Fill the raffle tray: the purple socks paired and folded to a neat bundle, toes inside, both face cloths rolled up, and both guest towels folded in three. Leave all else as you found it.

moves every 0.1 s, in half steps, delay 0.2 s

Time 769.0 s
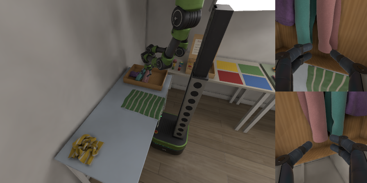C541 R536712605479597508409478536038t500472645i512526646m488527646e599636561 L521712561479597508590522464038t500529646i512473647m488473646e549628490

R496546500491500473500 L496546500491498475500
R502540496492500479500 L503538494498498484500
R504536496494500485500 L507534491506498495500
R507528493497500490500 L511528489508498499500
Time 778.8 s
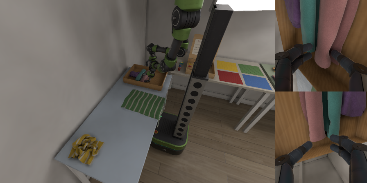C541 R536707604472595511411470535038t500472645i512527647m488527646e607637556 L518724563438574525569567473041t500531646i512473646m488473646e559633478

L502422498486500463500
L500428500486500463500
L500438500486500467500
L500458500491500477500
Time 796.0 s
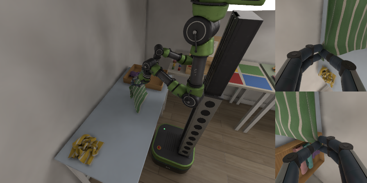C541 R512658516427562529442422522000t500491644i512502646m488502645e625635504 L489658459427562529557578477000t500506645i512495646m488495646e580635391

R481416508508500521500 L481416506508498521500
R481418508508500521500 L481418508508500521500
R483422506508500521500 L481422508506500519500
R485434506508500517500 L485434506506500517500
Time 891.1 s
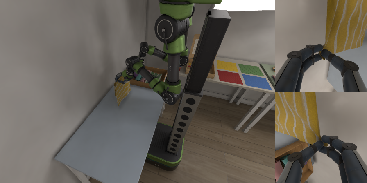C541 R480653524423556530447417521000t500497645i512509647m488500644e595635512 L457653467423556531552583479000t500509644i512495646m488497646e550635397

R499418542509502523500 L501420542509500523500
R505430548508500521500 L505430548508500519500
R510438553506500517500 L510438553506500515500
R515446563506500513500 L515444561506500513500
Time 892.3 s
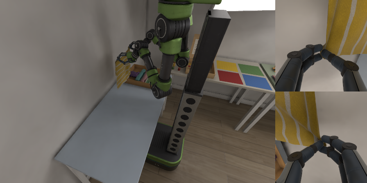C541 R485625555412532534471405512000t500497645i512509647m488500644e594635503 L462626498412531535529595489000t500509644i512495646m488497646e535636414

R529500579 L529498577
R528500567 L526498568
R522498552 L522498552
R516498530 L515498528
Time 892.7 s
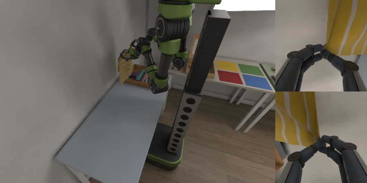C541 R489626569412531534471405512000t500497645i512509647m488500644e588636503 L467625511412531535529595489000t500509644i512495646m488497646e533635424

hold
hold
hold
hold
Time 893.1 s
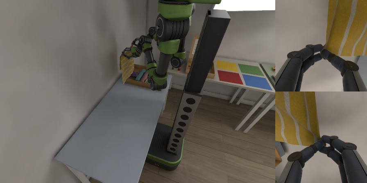C541 R492626575412531535471405512000t500497645i512509647m488500644e586636503 L469625517412531535529595489000t500509644i512495646m488497646e532635427

hold
hold
hold
hold
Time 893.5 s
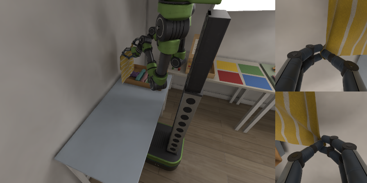C541 R492626575412532535471405512000t500497645i512509647m488500644e586636503 L469625517412531536529595489000t500509644i512495646m488497646e532635427

L502498496
hold
hold
hold
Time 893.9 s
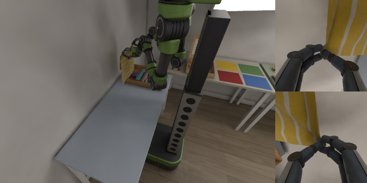C541 R492626575412531535471405512000t500497645i512509647m488500644e586636503 L469625517412531536529595489000t500509644i512495646m488497646e532635427

hold
hold
B496495500
B488487500
B480477501
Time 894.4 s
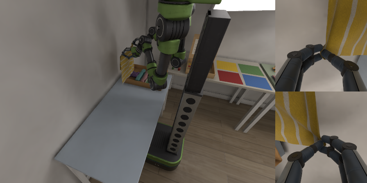C541 R492626575412532535471405512000t500497645i512509647m488500644e587636504 L469625517412531536529595489000t500509644i512495646m488497646e533635427

B473468501
B467461501
B462457500
B460454500
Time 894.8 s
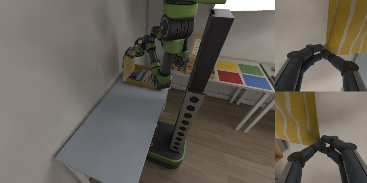C541 R504625580412532535470405511000t500497645i512509647m488500644e603636511 L482625522412531536529595489000t500509644i512495646m488497646e549635435

B460453501
B461454501
B463457501
B468462501
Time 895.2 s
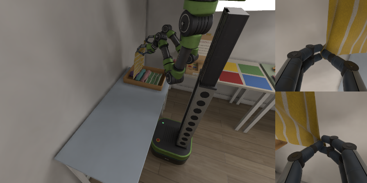C541 R529625594412531534471405512000t500497645i512509647m488500644e626636524 L507625536412531535529595489000t500509644i512495646m488497646e573635447

B474469501
B480477500
L493500493500500500500 B488486500
hold
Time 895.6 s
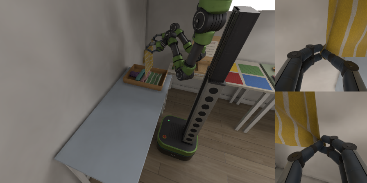C541 R547625604411531534471405512000t500497645i512509647m488500644e643636533 L525625545411531535529595489000t500509644i512495646m488497646e589635456

hold
L491502495
hold
hold
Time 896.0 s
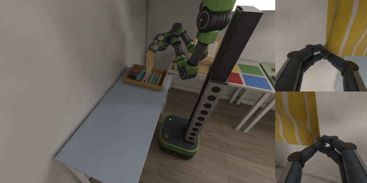C541 R549625604411531534471405511000t500497645i512509647m488500644e644636534 L527625546411531535529595489000t500509644i512495646m488497646e591635456

R510498503500500502500
hold
hold
hold
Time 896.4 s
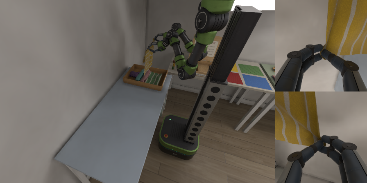C541 R549626604411531534471405511000t500497645i512509647m488500644e644636533 L527625546411531535529595489000t500509644i512495646m488497646e591635457

hold
hold
hold
hold
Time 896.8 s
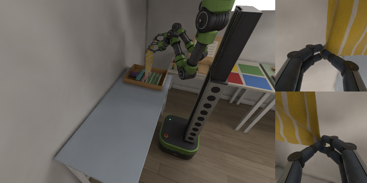C541 R548626604411531534471405511000t500497645i512509647m488500644e644636534 L527625546412531535529595489000t500509644i512495646m488497646e591635457

hold
hold
hold
hold
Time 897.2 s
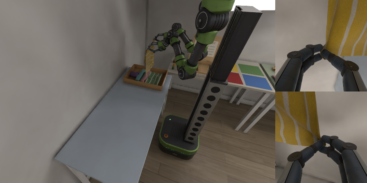C541 R549626604411531534471405511000t500497645i512509647m488500644e644636533 L527625546411531535529595489000t500509644i512495646m488497646e591635457

hold
hold
hold
hold
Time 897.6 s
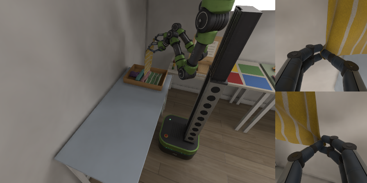C541 R548626604411531534471405511000t500497645i512509647m488500644e644636534 L527625546412531535529595489000t500509644i512495646m488497646e591635457

hold
hold
hold
hold
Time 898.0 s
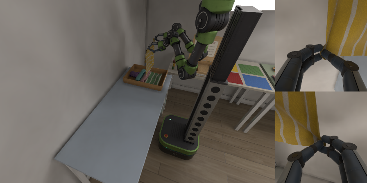C541 R549626604411531534471405511000t500497645i512509647m488500644e644636534 L527625546412531535529595489000t500509644i512495646m488497646e591635457

hold
hold
hold
hold
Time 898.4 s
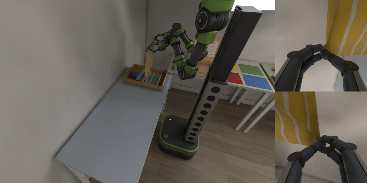C541 R549626604411531534471405511000t500497645i512509647m488500644e644636534 L527625546412531535529595489000t500509644i512495646m488497646e591635457

hold
hold
hold
hold
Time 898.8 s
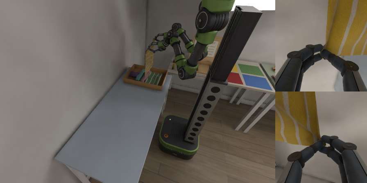C541 R549626604411531534471405511000t500497645i512509647m488500644e644636534 L527625546412531535529595489000t500509644i512495646m488497646e591635457

hold
hold
hold
hold
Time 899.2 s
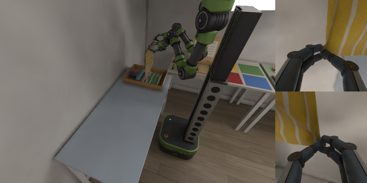C541 R549626604411531534471405511000t500497645i512509647m488500644e644636534 L527625546412531535529595489000t500509644i512495646m488497646e591635457

hold
hold
hold
R502514502500500496500 L502514504498500496500
R505530507497500490500 L503532510497500490500
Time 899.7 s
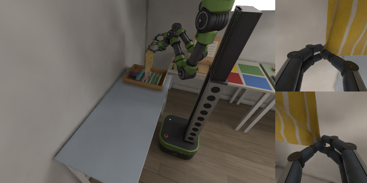C541 R549626604411531534471405511000t500497645i512509647m488500644e644636534 L527625546412531535529595489000t500509644i512495646m488497646e591635457

R506552513494500483500 L504552516494500483500
R504566518492502479500 L502566520492500479500
R504570516489502475500 L498572520491500475500
R499568512489502475500 L496570517489500475500
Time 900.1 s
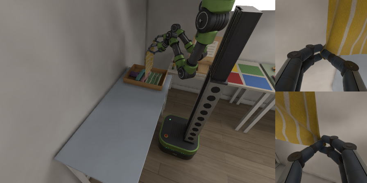C541 R549633607414539533464408514000t500497645i512509647m488500644e643636535 L527633549414539534536592486000t500509644i512495646m488497646e590634459

R495562509491500477500 L491564511491500477500
R491558505494500479500 L489558505492500479500
R488552503494500483500 L486552504494500483500
R494548499494500485500 L492548501494502485500
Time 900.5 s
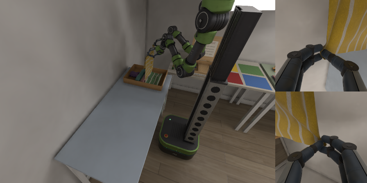C541 R548645609421552531451415519000t500497645i512509647m488500644e639636539 L526645552420552531549585481000t500509644i512495646m488497646e588634462

R506546495494500487500 L506546495496502486500
R519544492494500487500 L521546490496500486500
R531544486494500487500 L532544484494500487500
R538546482497500488500 L538546482494500487500
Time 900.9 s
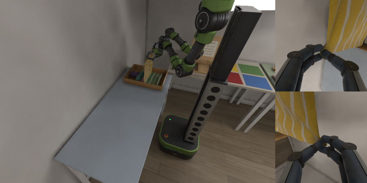C541 R548654609426560529444420522000t500497645i512509647m488500644e638636540 L526654552425560529556580478000t500508644i512495646m488497646e587633462

R544546481497500488500 L542546481497500488500
R548546478497502488500 L546546481497500488500
R548546478497502488500 L550546478497500490500
R550546478497500490500 L550546478497500488500
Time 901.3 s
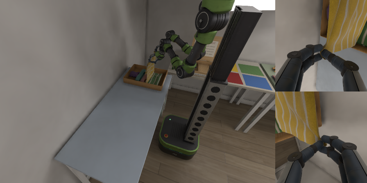C541 R556662606430566528439425524000t500497645i512509647m488500644e642636536 L533662549430566528561575476000t500508644i512495646m488497646e588634459

R550546478495500491500 L550548478495500489500
R550548480495500489500 L548548478495500489500
R548548480495500489500 L548548478495500489500
R546548481497500488500 L548548478497500488500
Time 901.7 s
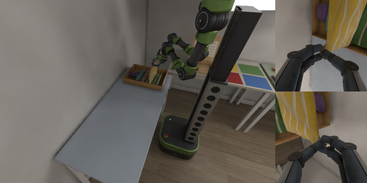C541 R564670603434571526434429526000t500497645i512509647m488500644e647635531 L541670545434571526566570474000t500508644i512495646m488497646e591635455

R546548479497500488500 L548548480497500488500
R546548479497500488500 L546548481497500488500
R548548478497500488500 L546548481497502488500
R546546481495500489500 L544546481495502489500
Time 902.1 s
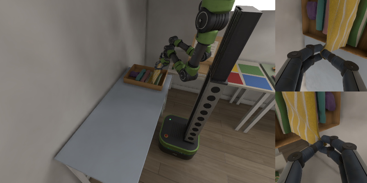C541 R572679599439576524430435528000t500497645i512509647m488500644e650634526 L549679542439576524571565472000t500508644i512495646m488497646e592636451

R544544483494500487500 L542544481494500487500
R540542483494500485500 L540542481494500485500
R537538486494500485500 L538540484494500485500
R531534486494500485500 L533536486494500485500
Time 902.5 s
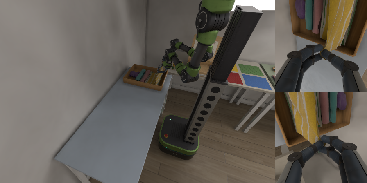C541 R579687596445581522425441530000t500497645i512509647m488500644e652633523 L556687539445581521575559470000t500508644i512495646m488497646e593636449

R523528489497500488500 L525528489497500488500
R515520492497500490500 L515522492497500490500
R509512495
hold
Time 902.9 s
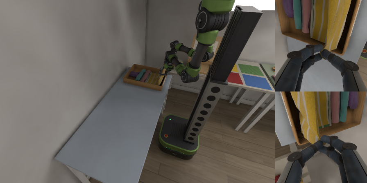C541 R584693595451585519421448531000t500497645i512509647m488500644e652633523 L561693537451585519579552469000t500508644i512495646m488497646e593636448

hold
R502500498
hold
hold
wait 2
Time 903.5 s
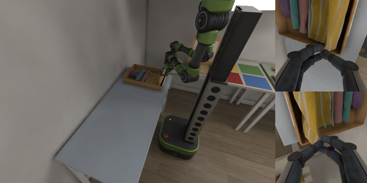C541 R584694594452586519420449532000t500497645i512509647m488500644e652633523 L561693537452586519580551468000t500508644i512495646m488497646e593636448

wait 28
Ri500476488
hold
hold
hold
hold
hold
hold
hold
hold
hold
hold
hold
R500502496 L500504496
R495506494 L497508494
R489514495500500498500 L491518493500500498500
R484522498 L485524496
R474530503500500496500 L474530503500500496500
R467536510500500496500 L465536510498500496500
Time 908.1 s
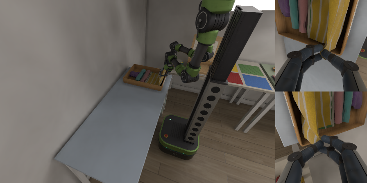C541 R583695594453586519420449532000t500497645i512509647m488500644e651634525 L560696537453586519580551468000t500508644i512495646m488497646e593636448

R459538515498500496500 L457538515497500494500
R456540517498500496500 L454540517
R454540517498500496500 L455540515500500496500
R455540515497500494500 L455540515500500496500
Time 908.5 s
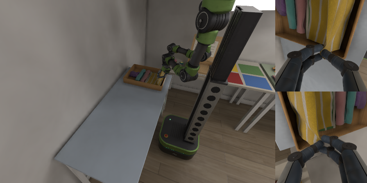C541 R577702596455587518419451532000t500497645i512509647m488500644e647635531 L554702539455588518581548468000t500508644i512495646m488497646e591635454

R457538515 L457540513500500496500
R459538515500500496500 L459538515500500496500
R459538515500500496500 L459538515500500496500
R459538515500500496500 L459538515497500494500
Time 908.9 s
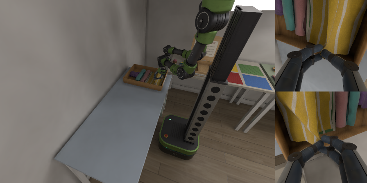C541 R569709599457589517417454533000t500498645i512509647m488500643e640636538 L546709542457589517583546467000t500508644i512495646m488497646e587634460

R459536515498500496500 L459538515
R459536513498500496500 L459536515498500496500
R459534515498500496500 L461534512500500496500
R463532512500500496500 L463532512500500496500
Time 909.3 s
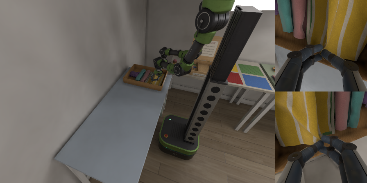C541 R562716602460590516416457533000t500498645i512509647m488500643e632636545 L539716545460590516584543467000t500508644i512495646m488497646e581631468

R465528512500500496500 L465530510500500496500
R467526510500500496500 L467526510500500496500
R473520509 L475520507500500496500
R481514506500500498500 L481512506
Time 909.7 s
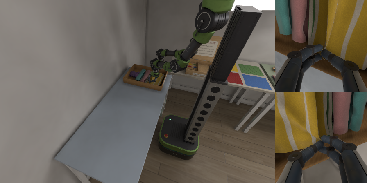C541 R555722605462591515415459534000t500498645i512509647m488500643e625635551 L533722547462591515585541467000t500508644i512495646m488497646e575627476

L490506501
hold
hold
hold
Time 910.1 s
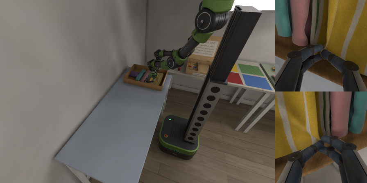C541 R552724606463592515415460534000t500498645i512509647m488500643e621635554 L529724549463592515585540467000t500508644i512495646m488497646e572624480

hold
hold
hold
hold
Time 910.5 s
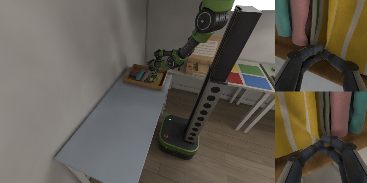C541 R552724606463592515415460534000t500498645i512509647m488500643e621635554 L530724548463592515585540467000t500508644i512495646m488497646e572624480

hold
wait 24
R498500498 L498500500
R496502500500500502500 L496502500500500502500
R492504501500500504500 L492504501500500504500
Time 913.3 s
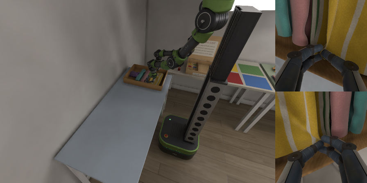C541 R552724606463592515415460534000t500498645i512509647m488500643e621635554 L530724549463592515585540467000t500508644i512495646m488497646e572624480

R490506503501500506500 L490506501501502506500
R488506503503500506500 L486506504501502508500
R488506503503500506500 L486506504503500508500
R488506501503500506500 L490504503503500506500
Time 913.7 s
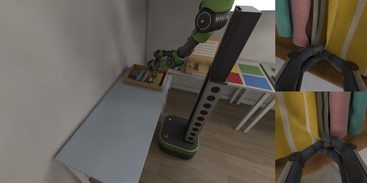C541 R551725607461591515416458534000t500498645i512509647m488500643e620634554 L528725549461591515584542466000t500508644i512495646m488497646e571623482

R492504499 L492504501
R494502499
L498500498500500502500
hold
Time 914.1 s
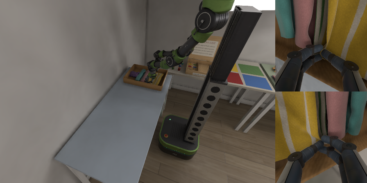C541 R549727607459590516417455533000t500498645i512509647m488500643e620634555 L526727550459590516583545466000t500508644i512495646m488497646e570622484

R502498498
hold
hold
hold
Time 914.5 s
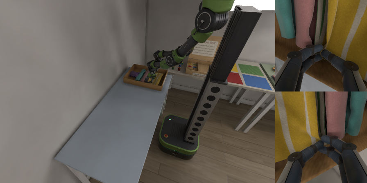C541 R548727607458589516417455533000t500498645i512509647m488500643e619634555 L526727550458589516583545467000t500508644i512495646m488497646e570622484

R502498498500500502500t500524485i500477488 L502498496t500477487
R504498496t500514491i500485492m500496497 L502498496502500500500t500485492i500510494m500509494
Rt500494498i500501497m500511501 Lt500502499i500494499m500493500
Rt500484500i500512499m500516502 L502496496t500514501i500483500m500482501
R500496498t500480502i500515500m500518503 Lt500517502i500482501m500481501
R500496500502500502500t500482502m500515502
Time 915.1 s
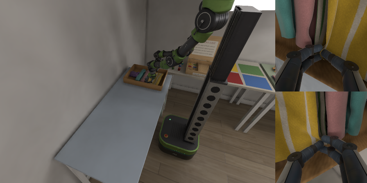C541 R549727607458589516417455533000t500495643i512509646m488504643e620634555 L526727550458589517583545467000t500509643i512492645m488493645e571622483

R498494500502500504500t500491501i500506500m500509501 L500496498502500504500t500506501i500494501
R500494498503500508500 L500494498503500508500t500501500m500498500
R498492498505500511500 L500494498505500511500
R500494498506500515500 L500494498506500515500
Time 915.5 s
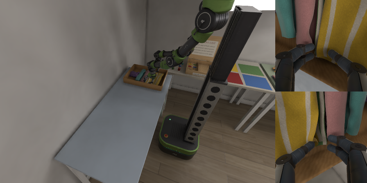C541 R548726607457588517418453533029t500476645i512523646m488522646e621635554 L526726550457589517582546467030t500524646i512477647m488477646e572623481

R500494498508500515500 L498494498506500517500
R498492500508500517500 L498492498506500517500
R498492500506500517500 L498490500508500517500i500501500
R498490500506500517500 L498492498508500515500
